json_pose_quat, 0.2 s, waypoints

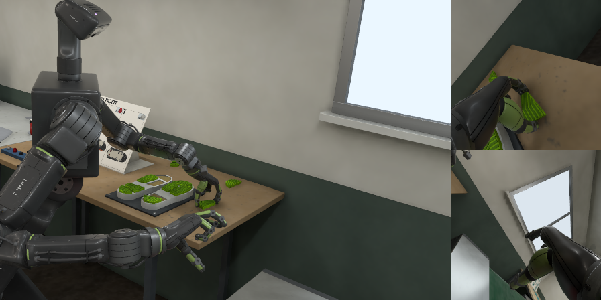R 348 -406 986, 83 -1 -56, 49 50 71, 96, tips 15 -11 123, 24 102 125, 7 104 125, -10 40 66, -22 39 60. L 505 213 815, 0 1 -100, -94 -33 0, 67, tips 15 -5 124, 24 -87 126, 7 -88 125, -10 -40 66, -22 -39 60. Base. Camera 52 -1384 1545, 29 91 -30, 96 -27 9
{"right": {"position": [0.348, -0.406, 0.986], "rotation": [0.408, 0.442, 0.765, 0.229], "gripper": 0.096, "thumb": [0.015, -0.011, 0.123], "index": [0.024, 0.102, 0.125], "middle": [0.007, 0.104, 0.125], "ring": [-0.010, 0.040, 0.066], "little": [-0.022, 0.039, 0.060]}, "left": {"position": [0.505, 0.213, 0.815], "rotation": [0.001, -0.817, 0.577, 0.004], "gripper": 0.067, "thumb": [0.015, -0.005, 0.124], "index": [0.024, -0.087, 0.126], "middle": [0.007, -0.088, 0.125], "ring": [-0.010, -0.040, 0.066], "little": [-0.022, -0.039, 0.060]}, "base": [0.000, 0.000, 0.000]}

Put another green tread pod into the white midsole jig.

{"right": {"index": [0.024, 0.103, 0.125], "middle": [0.006, 0.105, 0.125], "little": [-0.021, 0.040, 0.059]}, "left": {"position": [0.505, 0.213, 0.817], "rotation": [0.000, -0.816, 0.577, 0.004], "gripper": 0.051, "thumb": [0.016, -0.020, 0.124], "index": [0.023, -0.082, 0.126], "middle": [0.006, -0.082, 0.125], "ring": [-0.010, -0.040, 0.063], "little": [-0.021, -0.039, 0.057]}}
